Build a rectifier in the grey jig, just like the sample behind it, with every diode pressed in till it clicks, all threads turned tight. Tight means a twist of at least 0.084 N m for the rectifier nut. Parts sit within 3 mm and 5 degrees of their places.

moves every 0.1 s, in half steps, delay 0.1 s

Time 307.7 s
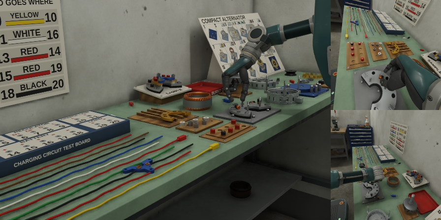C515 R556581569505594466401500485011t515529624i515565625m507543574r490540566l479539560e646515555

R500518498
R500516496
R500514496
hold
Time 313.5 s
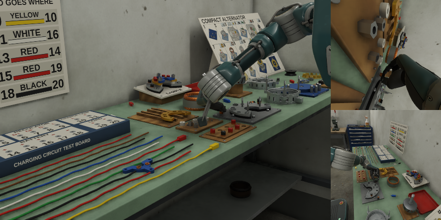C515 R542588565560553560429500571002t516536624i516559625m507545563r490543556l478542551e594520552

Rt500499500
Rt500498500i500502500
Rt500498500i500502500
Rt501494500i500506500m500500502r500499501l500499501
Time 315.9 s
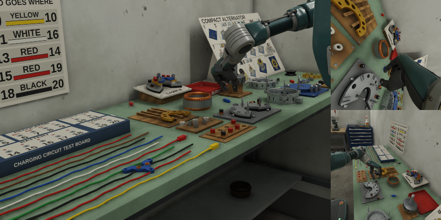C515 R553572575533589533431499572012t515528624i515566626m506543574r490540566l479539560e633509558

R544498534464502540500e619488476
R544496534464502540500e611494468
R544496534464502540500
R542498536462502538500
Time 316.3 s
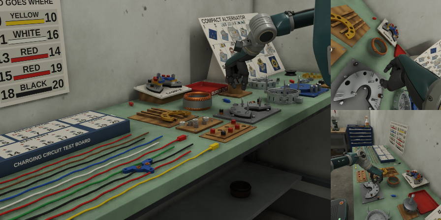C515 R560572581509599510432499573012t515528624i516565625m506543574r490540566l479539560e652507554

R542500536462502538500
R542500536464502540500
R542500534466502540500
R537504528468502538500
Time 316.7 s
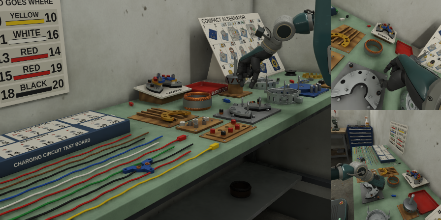C515 R569572589478595480433500574012t515528624i516565625m506543574r490540566l479539560e669507545

R531506524470502534500
R525518521473502527500
R521534517481502521500
R514544509489500513500
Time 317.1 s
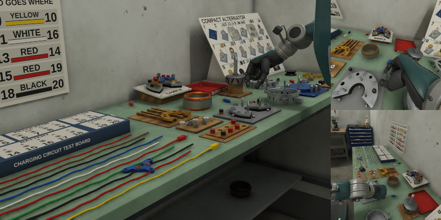C515 R575576594459584464434500575012t515528624i516565625m506543574r490540566l479539560e671508544

R506540502
R500526496
R500512494
hold
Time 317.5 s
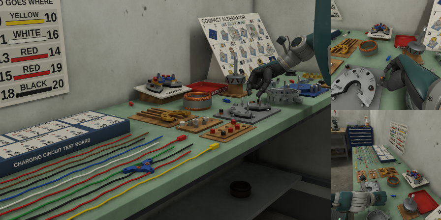C515 R576582594457582462434500575012t515528624i516565625m506543574r490540566l479539560e669510545

hold
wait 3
R498496496
hold
hold
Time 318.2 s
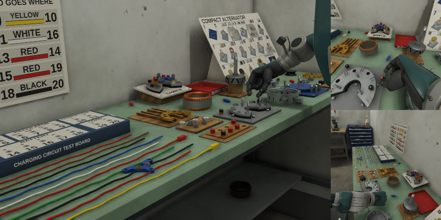C515 R575582594457582462434500575012t515528624i516565625m506543574r490540566l479539560e669510545

hold
R498506494508498492500
R496514494515496483500
R494516494515496485500
R496516496510496491500
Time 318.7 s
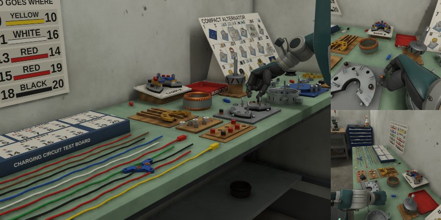C515 R575585594464587467433500574012t515528624i516565625m506543574r490540566l479539560e668510546

R498518496504498496500
R500516498502500498500
R500510496
hold
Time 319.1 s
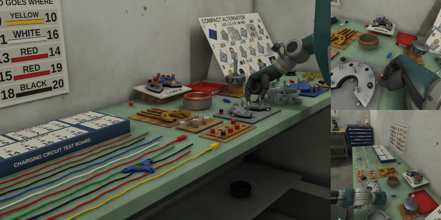C515 R575589594467589469432500573012t515528624i516565625m506543574r490540566l479539560e667511546

hold
Rt500504500i500499500
Rt500506500i500497500
hold
Rt500505500i500497501
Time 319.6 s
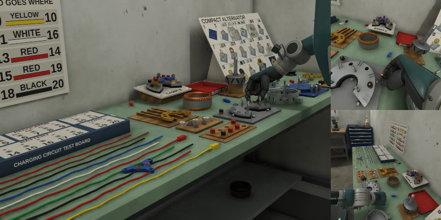C515 R575589594467589469432500573008t516531625i516564625m506543574r490540566l479539560e667511546

Rt499505500i500497501
Ri500495500
Rt500501499i500497499
Rt501505498i501493498m500500499r500500498l500500499
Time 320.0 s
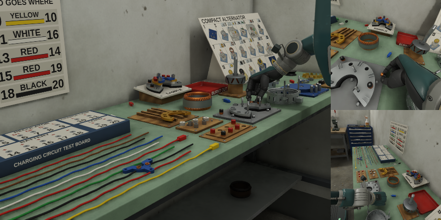C515 R575589594467589469432500573002t515535625i516561626m506543574r490540566l479539560e667511546

Rt501507497i501492497m500500497r500500497l500500497
Rt501505499i501496499
Rm500500497r500500497l500500497
Rm500500497r500500497l500501498
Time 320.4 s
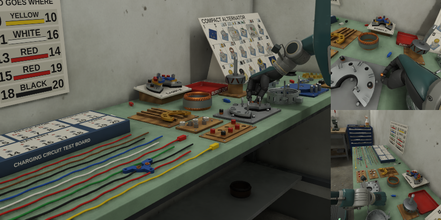C515 R575589594467589469432500573001t515535624i516559625m506543572r490540564l479539557e667511546

Rm500500497r500501498
R500494496
R500480496
R500460496
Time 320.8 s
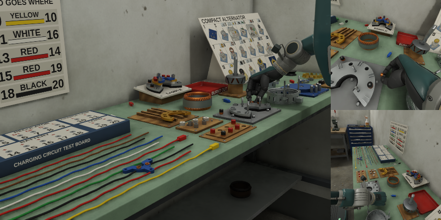C515 R575588594467589469432500573001t515535624i516560626m506544568r490541561l479540555e667510546

R498438496
R496428496502498498500
R492444494516490495500
R488470493530480490500
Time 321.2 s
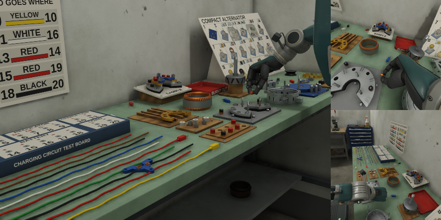C515 R575577594467589470432500573001t515536624i516560626m506544568r490541561l479540555e670508544

R486486491539474486500
R488492491543472486500
R489494489543472486500
R489496489543472486500
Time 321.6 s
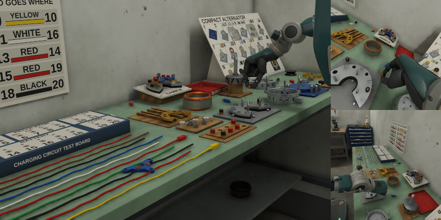C515 R572573594481598493418488556001t515536624i516560626m506544568r490541561l479540555e671508544

R487498489543472486500
R487500489543472486500
R487500489543472486500
R489500489545472486500
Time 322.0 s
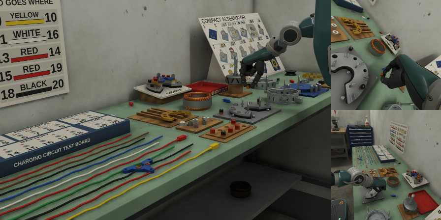C515 R570573593489598518408483536001t515536624i516560626m506544568r490541561l479540555e670508544

R489502491545472486500
R491502490543472486500
R491504490543472486500
R491506490543472486500
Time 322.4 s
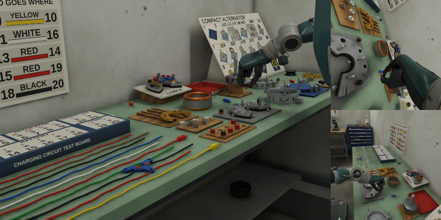C515 R568573593493586550401487508001t515536624i516560626m506544568r490541561l479540555e670509544

R493508490543472486500
R493510490541474486500
R494530494530482490500
R492550496516492495500
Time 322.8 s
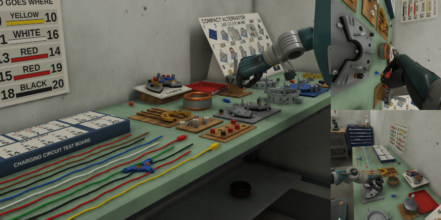C515 R567575593490570570401497489001t515536624i516560626m506544568r490541561l479540555e670510545

R496552496
R498538496
R500518496t502504499i500497499r500500499
hold
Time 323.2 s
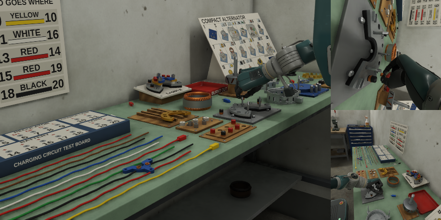C515 R565585592489566575401500485001t516535624i516560626m506544568r490541561l479540555e666513546

R500498498
hold
hold
hold
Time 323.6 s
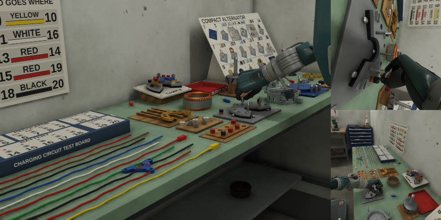C515 R566585593489566575401500485001t517535624i516560626m506544568r490541561l479540555e666513547

R502504498
R502510498
R502512500e494498504
R502510500
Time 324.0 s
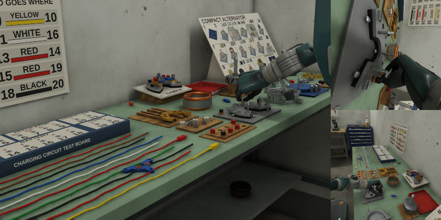C515 R566587593489566574401500485001t517535624i516560626m506544568r490541561l479540555e665514547

R502506498
R502504494
R502500492
hold
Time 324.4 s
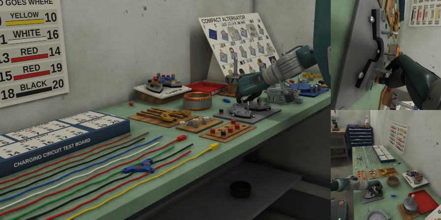C515 R566588592489566575401500485001t517536624i516560626m506544568r490541561l479540555e665514547

R500500496
R500500496t500503499i500497499
Rt500501500i500499500
Rt500499500i500501500
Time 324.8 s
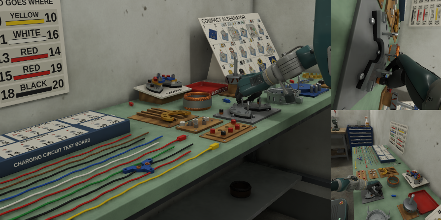C515 R566588592489566575401500485001t516536624i516560626m506544568r490541561l479540555e665514547

Rt500498500i500501500
Rt500498500i500502500
Rt501497500i500503500
Rt500494500i499506500m500500501r500500501l500500501
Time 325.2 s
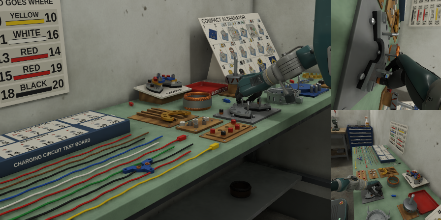C515 R566589592489566575401500485005t516533625i516562626m506544568r490541561l479540555e665514547

Rt499494500m500500502r500500502l500500502
Rm500499503r500499503l500499503
Ri500501500m500499503r500499503
Rm500500502l500500502
Rm500500502r500500502l500500502
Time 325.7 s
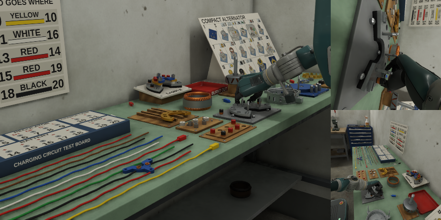C515 R566589592489566575401500485013t516527625i515567626m507543572r491540564l478539558e665514547

hold
Rm500501502
hold
R500496498
R500484498
R500468498
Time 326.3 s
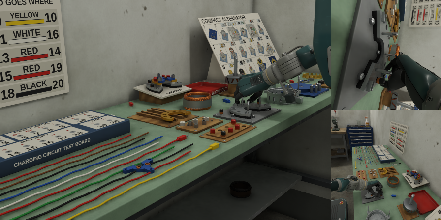C515 R566587592489566575401500485013t515527625i515567626m507544574r491540566l478539560e665513547

R500450496
R500442496
R500448498
R500464498
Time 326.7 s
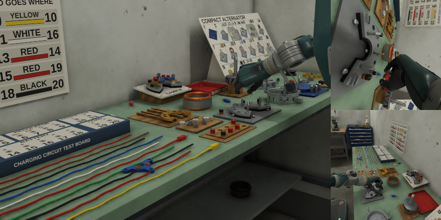C515 R566577592489566575401500485013t515527625i515567626m507544574r491540566l478539560e669510545

R500482498
hold
R500498498
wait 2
Rt499495501i500505501m499500504
Rt499484502i500518502m499503521
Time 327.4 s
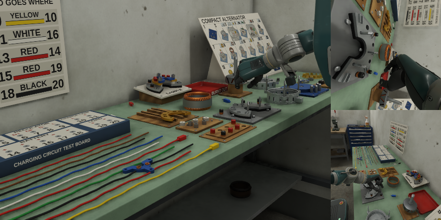C515 R566575592489566575401500485014t515527625i515568626m507544574r491540566l478539560e669510545

Rt499471500i503529500m498524542
Rt500467498i506528498m499549545
Rt501476497i506521497m500550529
Ri506511498m502537508
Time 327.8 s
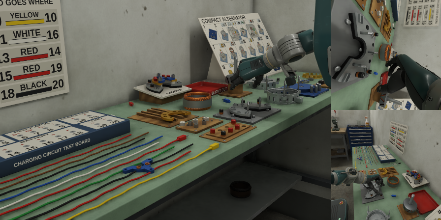C515 R566575592489566575401500485077t515496625i519599626m504577623r491540566l478539560e669510545

Rm502521500
Rm501511499
R500498498498500500500t500502501i500495501m500496500
R500498498492502500500t500507501i500489501m500489500
